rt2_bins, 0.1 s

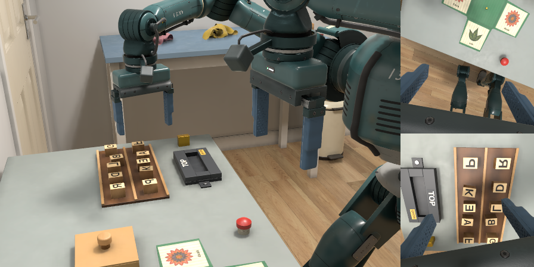R 527 -230 137, 0 -1 -100, 100 7 0, 99. L 448 175 239, 0 0 -100, 0 -100 0, 110. Base. Camera 783 671 502, -36 -85 -39, -92 40 -2

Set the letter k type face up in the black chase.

0 129 128 120 128 128 113 119 128 128 128 128 128 128 0 128 128 128
